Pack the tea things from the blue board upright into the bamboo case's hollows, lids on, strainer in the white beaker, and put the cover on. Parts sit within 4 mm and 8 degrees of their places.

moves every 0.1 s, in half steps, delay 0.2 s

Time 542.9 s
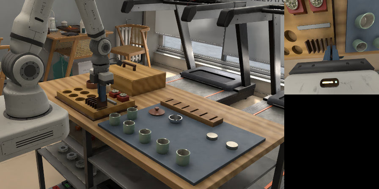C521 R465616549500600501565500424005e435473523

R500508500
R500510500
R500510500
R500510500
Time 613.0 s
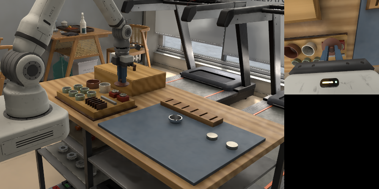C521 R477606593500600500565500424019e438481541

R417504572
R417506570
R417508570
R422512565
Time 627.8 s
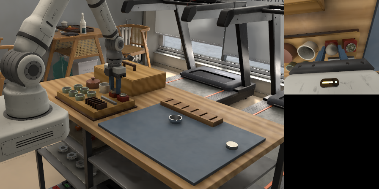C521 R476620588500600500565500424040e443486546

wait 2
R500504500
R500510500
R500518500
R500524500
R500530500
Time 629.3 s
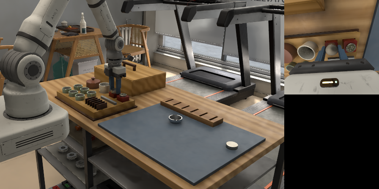C521 R476620588500600501565500424040e443486546

hold
R500502500500500500510
R500502500500500500508
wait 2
R500492500
R500474498
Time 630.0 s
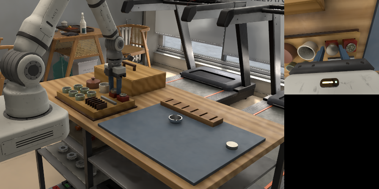C521 R476620588500600500565500424048e443486546

R500468498
R500478500
hold
hold
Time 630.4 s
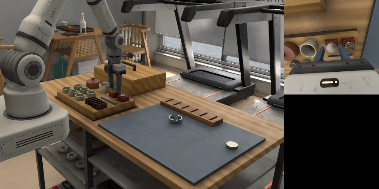C521 R476615588500600501565500424048e441483543

R500500498500500500466
hold
hold
hold
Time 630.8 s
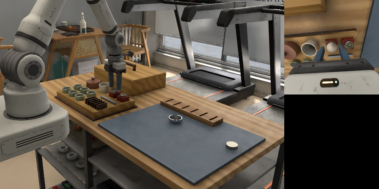C521 R476615588500600501565500424043e441483543

hold
hold
hold
hold
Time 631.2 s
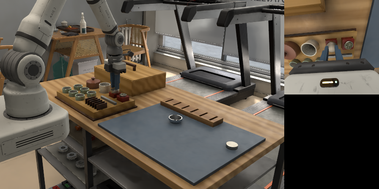C521 R476615588500600501565500424014e441483543

hold
R498506500
R498512500
R500516500
R500516500
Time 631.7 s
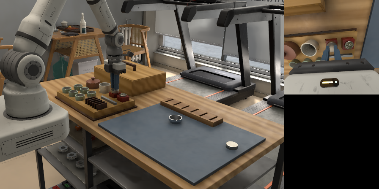C521 R476617588500600500565500424014e441484544

R500522500
R500530500
R500534500
R500538500
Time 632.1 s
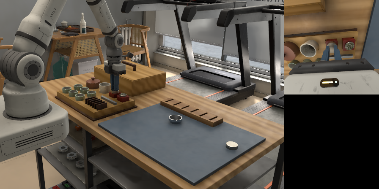C521 R476617588501600501565500424014e442484544

hold
hold
R500530500
R500518500
R500506500
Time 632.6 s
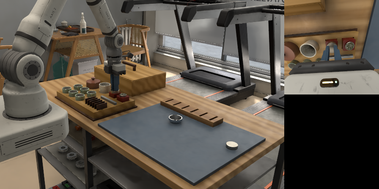C521 R476617588500600501565500424014e442484544

R500496500500500500534
R500488500
R500482500
hold
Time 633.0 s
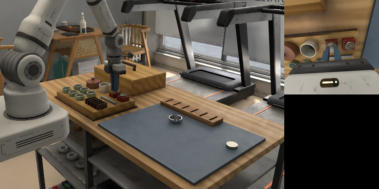C521 R476616588500600500565500424022e441484543

R502496500
hold
hold
hold
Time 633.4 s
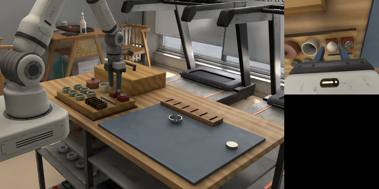C521 R476614588500600501565500424048e440483543

hold
R515498483500500500509
R534496465
R556496447
R571498432
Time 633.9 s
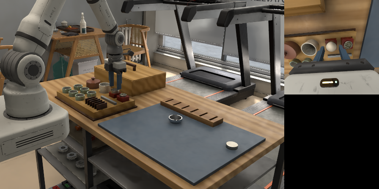C521 R478614586500600501565500424055e442482541

R580500425
R582500422
R582500422
R582500424
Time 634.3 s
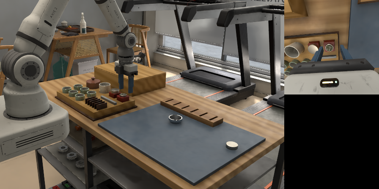C521 R494614571500600501565501424057e450483533

R582500422
R582500422
R582500422
R582500424
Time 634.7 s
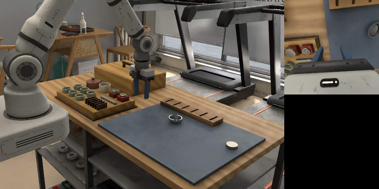C521 R511614554500600501565501424057e459485525

R582500422
R582500422
R580500423
R582500424
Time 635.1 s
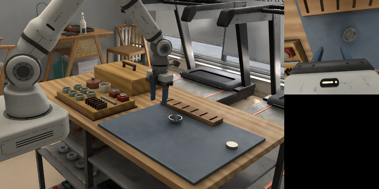C521 R529613537500600501565501424057e468489517

R582500424
R582500422
R582500422
R582500422
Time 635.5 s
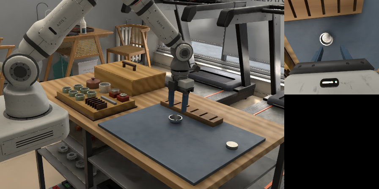C521 R549613519500600501566501424057e478496508

R580502423
R580502425
R582506424
R582512424
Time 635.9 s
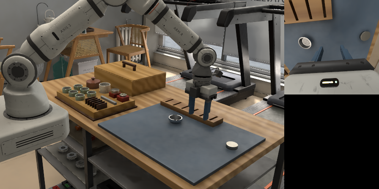C521 R564614504500600501565501424057e487507500

R576524427
R569534433
R548542453
R528542475
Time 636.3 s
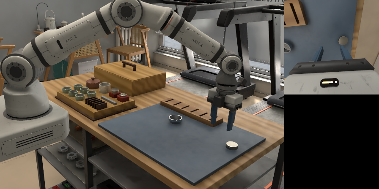C521 R581617488500600501565501424057e497525492

R511526492
R504510497
hold
hold
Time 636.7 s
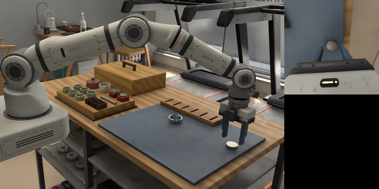C521 R587624483500600500566500424057e500533490

R500508500
R500514500500500502492
R500522500
R500524500500500500500
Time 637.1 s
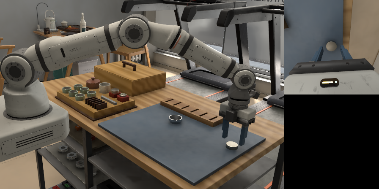C521 R587625483500600500565500424057e501534490

R500520500
R498512500
hold
hold
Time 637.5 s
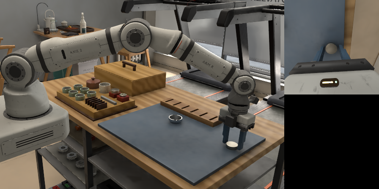C521 R587630483500600500565501424049e502536490

hold
R500500500500500500480
hold
hold
hold
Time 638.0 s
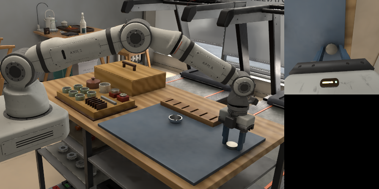C521 R587630483500600500565501424042e502536490

hold
hold
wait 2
R500480500
R496458503
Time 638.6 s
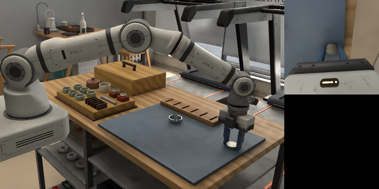C521 R587630483500600500565500424040e502536490

R484434515
R470424528
R451430545
R436448560
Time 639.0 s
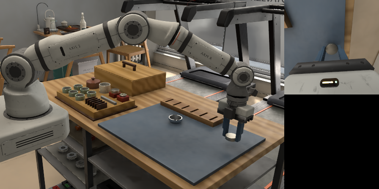C521 R584618486500600500565500424040e498525492

R425464568
R421478571
R420488573
R420494573
